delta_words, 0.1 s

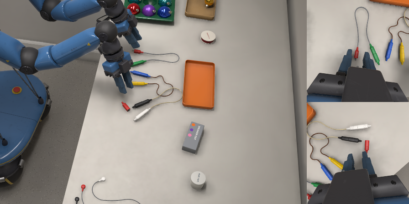R -4 1335 1082, 32 89 -31, -67 -2 -75, 24. L 28 1334 1311, 50 86 -8, -16 0 -99, 31. Camera 1398, 6 79 61, 100 -7 0

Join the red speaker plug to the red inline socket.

R left 8 up 1 near 25 tipnear 2 cw 10 tipright 3 L right 0
